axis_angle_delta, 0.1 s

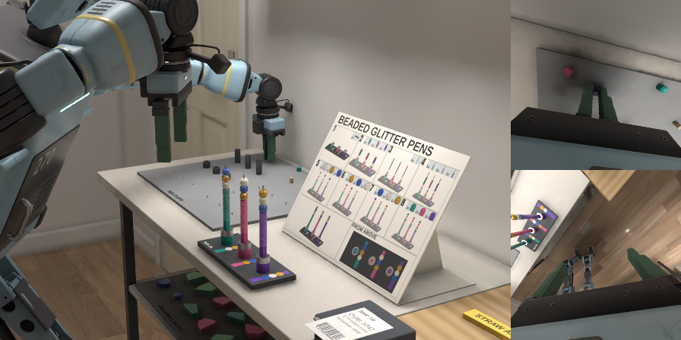R 424 -288 1134, 0 0 -100, 0 -100 0, 110. L 485 704 828, 3 2 -100, 57 -82 0, 12. Base. Camera 688 -1443 1454, -11 95 -30, 99 11 0

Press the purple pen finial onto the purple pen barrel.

right position: 0.0 0.0 0.0
left position: -0.1 -1.1 2.4; rotation: 0.00 -0.97 0.23 0.1; gripper: 0.0
